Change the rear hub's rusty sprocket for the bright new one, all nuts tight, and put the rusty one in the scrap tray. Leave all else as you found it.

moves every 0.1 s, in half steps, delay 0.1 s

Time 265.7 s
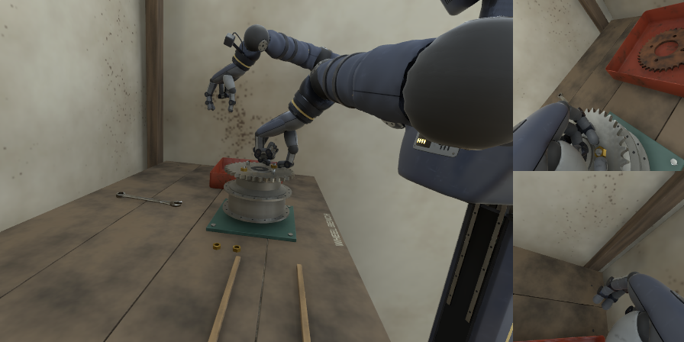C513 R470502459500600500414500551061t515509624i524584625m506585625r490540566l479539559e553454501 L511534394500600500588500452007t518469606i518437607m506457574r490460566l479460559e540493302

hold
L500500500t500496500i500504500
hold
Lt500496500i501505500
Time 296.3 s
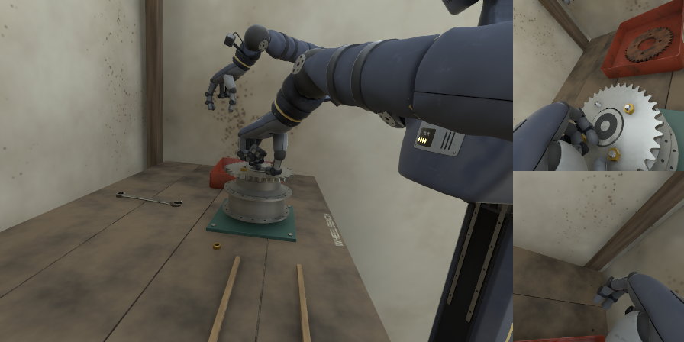C513 R470502459500600500414500551061t515509624i524584625m506585625r490540566l479539559e553454501 L504533378497600504567505426007t517469606i518437607m507456574r490460566l479461559e551494284

L500500500
hold
hold
hold
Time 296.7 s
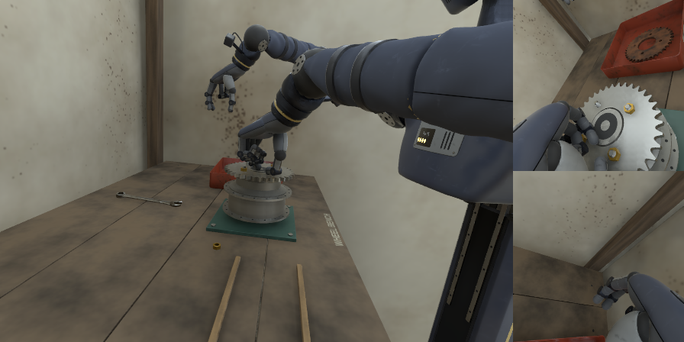C513 R470502459500600500414500551061t515509624i524584625m506585625r490540566l479539559e553454501 L504533378497600504568505426007t518469606i518437607m507456574r490460566l479461559e551494284

hold
L528500492
L553500486
L551500501
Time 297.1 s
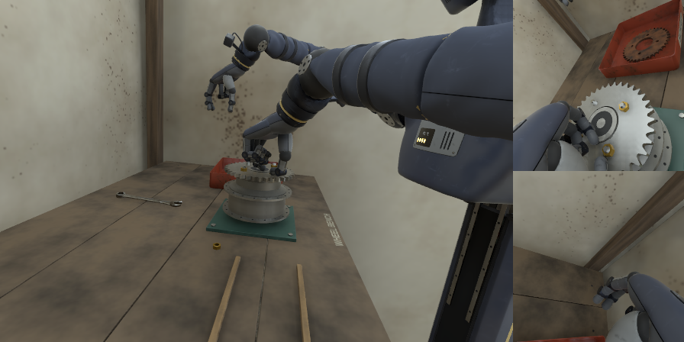C513 R470502459500600500414500551061t515509624i524584625m506585625r490540566l479539559e553454501 L510533377496600504568505426008t518469606i517435608m507456574r490460566l479461559e554494281

L534502518
L500504526
L461502519i501506498e480494525
L452500499i500501500
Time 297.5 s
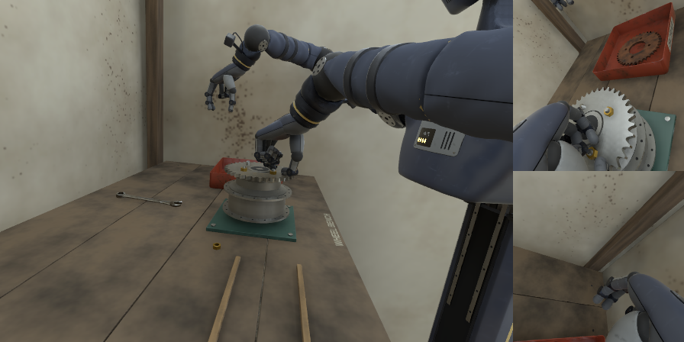C513 R470502459500600500414500551061t515509624i524584625m506585625r490540566l479539559e553454501 L510533381497600504568505426008t518470606i518437607m507456574r490460566l479461559e551494284

L465500479t499500500
L496502471t495497499
L529504477t494496498
L546502501
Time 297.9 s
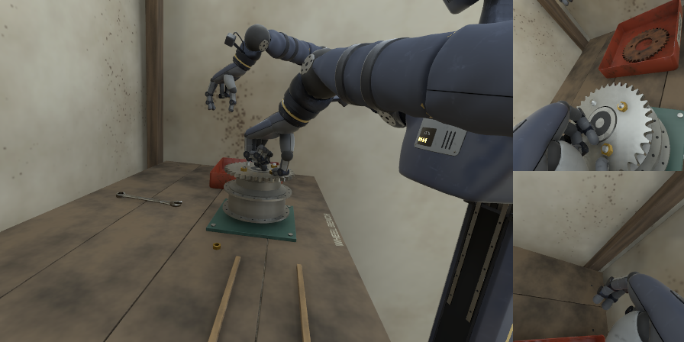C513 R470502459500600500414500551061t515509624i524584625m506585625r490540566l479539559e553454501 L509534377497600504568505426008t518469607i518436608m507456574r490460566l479461559e554494281

L538498520t499500500
L504500527t501500500
L464500519i501504499
L452500499i500501500
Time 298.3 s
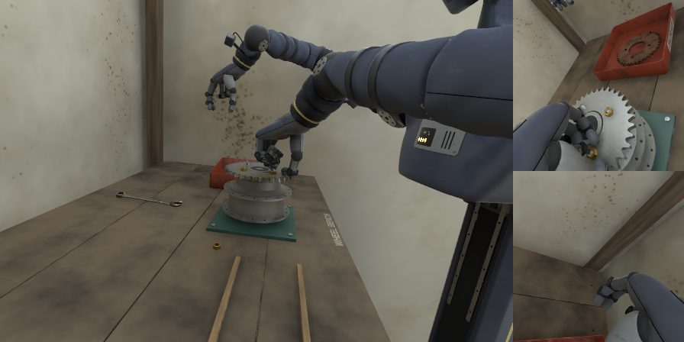C513 R470502459500600500414500551061t515509624i524584625m506585625r490540566l479539559e553454501 L510533381497600504568505426008t518469606i518437608m507456574r490460566l479461559e551494284

L460502480
L471500481t496496498
Lt496495498
Lt499499499
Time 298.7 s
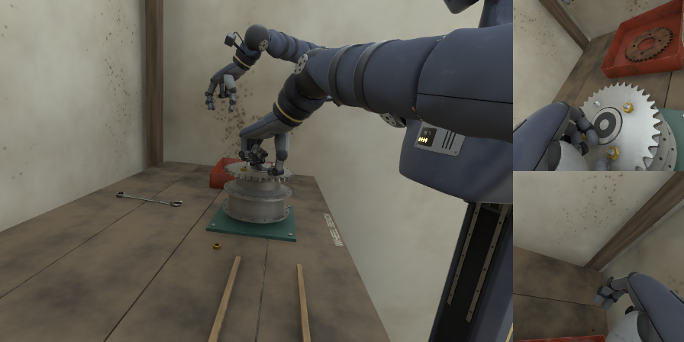C513 R470502459500600500414500551061t515509624i524584625m506585625r490540566l479539559e553454501 L504534378497600504568505426007t517469606i518437608m507456574r490460566l479461559e551495284

hold
Lt500501500
hold
L505500497500498500500
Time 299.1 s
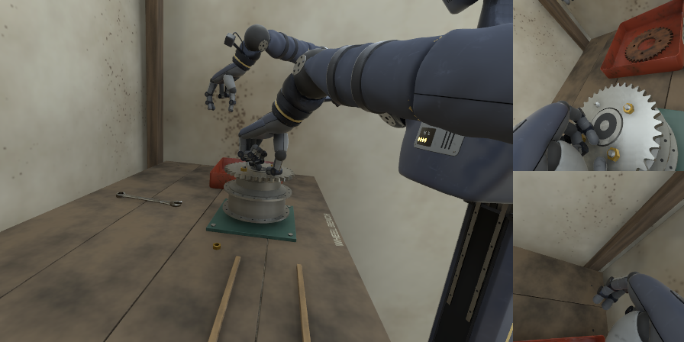C513 R470502459500600500414500551061t515509624i524584625m506585625r490540566l479539559e553454501 L505533378497600504568505427008t517469606i518437608m507456574r490460566l479461559e551495284

L515500494500496500500
L521498494500482500500
L518498497498462499500e494486508
L510500500498448499500
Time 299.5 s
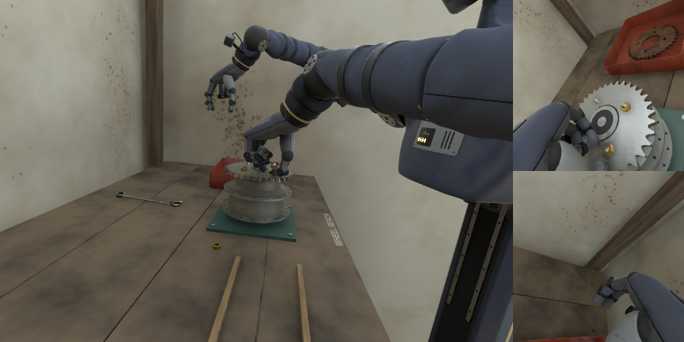C513 R470502459500600500414500551061t515509624i524584625m506585625r490540566l479539559e553454501 L508533377497600503581504442008t517469606i518437608m507456574r490460566l479461559e552493283

L505500504500442497500
L503500505500438497500
L505500504500438497500
L504500501500438497500
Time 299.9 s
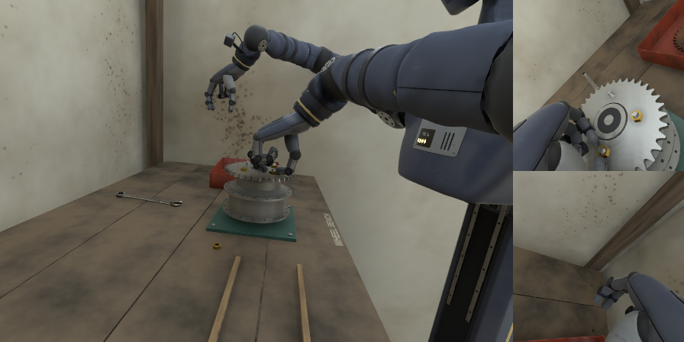C513 R470502459500600500414500551061t515509624i524584625m506585625r490540566l479539559e553454501 L509534378498600502598503478008t517469606i518437608m507456574r490460566l479461559e546493291

L504500501497438497500
L505500504497438497500e468488564
L503502505498438496500e470476561
L505502504498444496500e478460555
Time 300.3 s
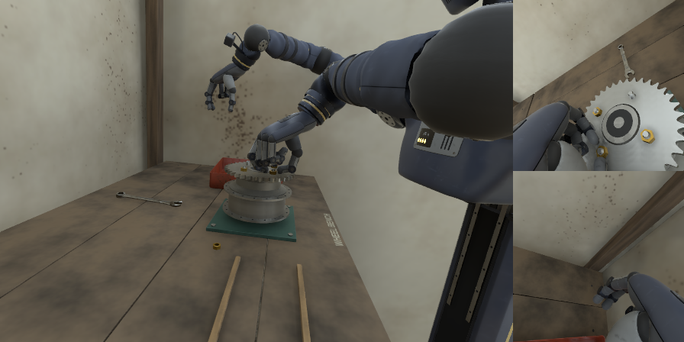C513 R470502459500600500414500551061t515509624i524584625m506585625r490540566l479539559e553454501 L510534378499600501597501525008t517469606i518437608m507456574r490460566l479461559e540490303

L504500501498454499500e486448545
L503500500498468499500e493458528
hold
L500500500500496500500
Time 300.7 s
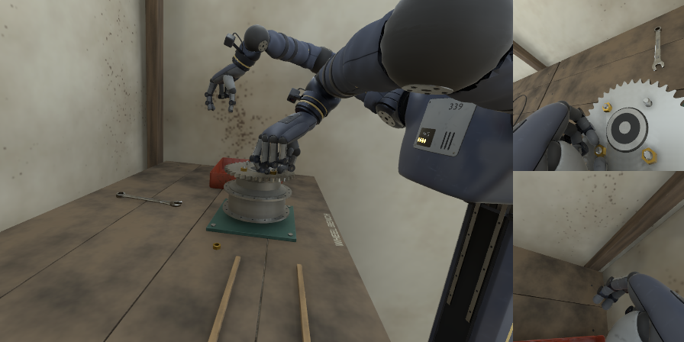C513 R470502459500600500414500551061t515509624i524584625m506585625r490540566l479539559e553454501 L511534379500600500588500548008t517469606i518437608m507456574r490460566l479461559e538482310

hold
hold
Lt501495500i501505500
hold
Lt500496500i500505500
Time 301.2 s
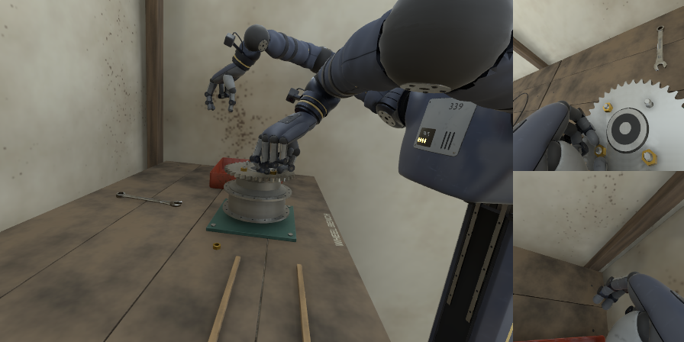C513 R470502459500600500414500551061t515509624i524584625m506585625r490540566l479539559e553454501 L510534379500600500587500549004t518467606i518439608m507456574r490460566l479461559e538482310

Lt500499500i500501500
Lt500497498i501506497m500500499r500500499l500500499
Lt501491494i502511493m500500497r500500497l500500497
Lt502487492i503515491
Lm500500497r500500497l501499497
